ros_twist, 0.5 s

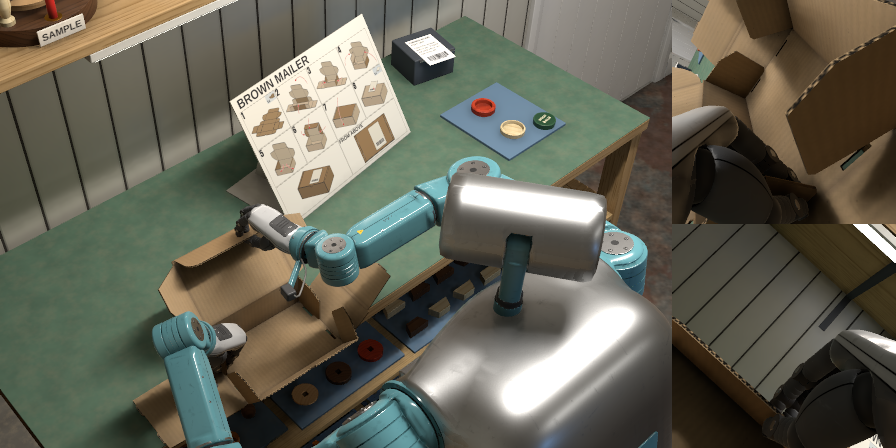R 646 57 974, 68 9 -72, 72 9 69, 0, tips 15 41 123, 20 55 125, 4 55 126. L 556 192 799, 25 5 -97, -10 99 2, 0, tips 15 -38 124, 20 -49 125, 4 -51 124. Base. Camera -410 734 2197, 55 -46 -69, -65 -76 -1

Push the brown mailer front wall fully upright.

right_twist: {linear: {x: -0.050, y: 0.002, z: 0.098}, angular: {x: -0.05, y: 0.42, z: 0.00}}
right_gripper: {position: 0.000}
right_thumb: {thumb_x: 0.000, thumb_y: 0.000, thumb_z: 0.000}
right_index: {index_x: 0.000, index_y: 0.000, index_z: 0.000}
right_middle: {middle_x: 0.000, middle_y: 0.000, middle_z: 0.000}
left_twist: {linear: {x: 0.000, y: 0.000, z: 0.000}, angular: {x: 0.00, y: 0.00, z: 0.00}}
left_gripper: {position: 0.000}
left_thumb: {thumb_x: 0.000, thumb_y: 0.000, thumb_z: 0.000}
left_index: {index_x: 0.000, index_y: 0.000, index_z: 0.000}
left_middle: {middle_x: 0.000, middle_y: 0.000, middle_z: 0.000}
cmd_vel: {linear: {x: 0.000, y: 0.000}, angular: {z: 0.000}}
